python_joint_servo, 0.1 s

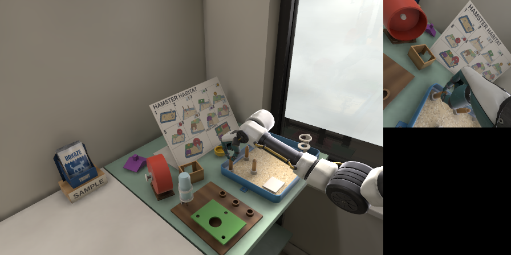R joints 38 23 65 15 -63 0, 621 -457 86, 5 -7 -100, 98 -19 6, 0, tips 16 35 124, 17 54 126, 6 45 63, -10 43 57, -22 42 51. Torso joints 367. Base. Camera 259 265 689, 52 -69 -50, -82 -56 -7
arm.servo_j([0.669, 0.407, 1.126, 0.263, -1.094, 0.003])
arm.gripper.move(0.000)
arm.move_thumb(0.016, 0.035, 0.124)
arm.move_index(0.017, 0.054, 0.126)
arm.move_middle(0.006, 0.045, 0.063)
arm.move_ring(-0.010, 0.043, 0.057)
arm.move_little(-0.022, 0.042, 0.051)
torso.move(0.367)
base.move(0.000, 0.000, 0.000)

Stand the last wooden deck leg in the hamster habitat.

arm.servo_j([0.668, 0.399, 1.089, 0.258, -1.067, -0.005])
arm.move_thumb(0.016, 0.042, 0.122)
arm.move_index(0.018, 0.047, 0.124)
arm.move_middle(0.006, 0.045, 0.064)
arm.move_little(-0.021, 0.042, 0.052)
